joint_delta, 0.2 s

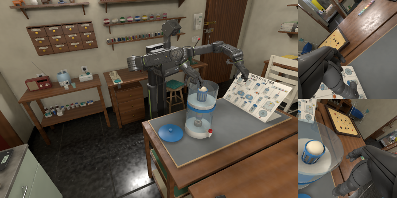R joints 124 59 -105 90 102 -67 9, 571 -290 1179, 0 0 -100, 92 38 0, 75, tips 13 -5 104, 20 83 106, 5 83 105, -9 34 55, -18 33 49. L joints 104 47 -101 87 83 -57 30, 631 210 1064, 0 -1 -100, -97 26 0, 34, tips 13 -7 93, 13 -71 93, 5 -37 62, -8 -34 56, -18 -33 50. Torso joints 723. Base. Camera 1044 -946 1570, -70 50 -52, 61 79 -7

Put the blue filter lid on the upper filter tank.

R480585471552441533520500t500500500i500500500m500500500r500500500l500500500 L500500500500500500500501t500500500i500500500m500500499r500500499l500500500 B500500500
